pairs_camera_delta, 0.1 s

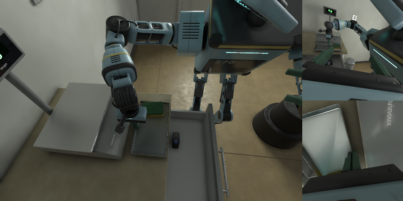R -66 111 675, 8 59 80, -99 -5 14, 3. L 438 -50 488, -88 -30 37, 46 -74 50, 110. Camera 634, -7 -58 -81

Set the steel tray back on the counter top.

R: position x=-3 y=+3 z=+3 rotation rx=-0.1 ry=-0.1 rz=+0.1 grip=-2 | L: position x=+0 y=+0 z=+0
